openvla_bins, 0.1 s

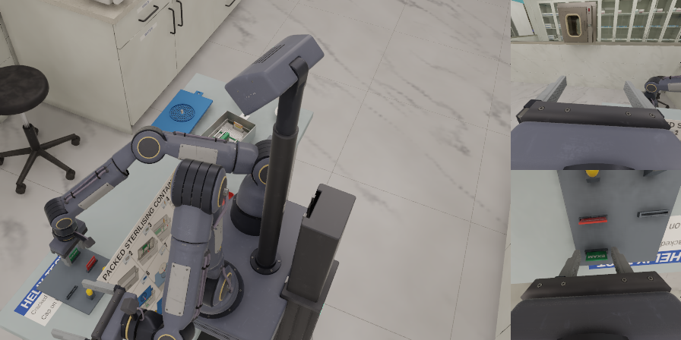R -558 260 1548, -9 63 77, -41 68 -61, 57. L -377 288 1041, -97 -19 18, 26 -66 70, 110. Base. Camera 1421, 6 -64 -76

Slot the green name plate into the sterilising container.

128 128 128 128 128 128 129 128 128 128 128 128 128 255 128 128 128
